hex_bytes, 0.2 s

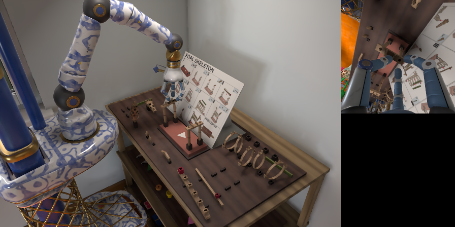R -28 649 1065, -7 100 -6, 86 9 50, 30, tips 0 -23 147, 20 11 146, -20 11 146. Base. Camera 833, -3 57 82, 100 6 0

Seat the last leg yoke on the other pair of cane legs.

7F98107FF8108127F3CA4800800800800800800800800800800800800
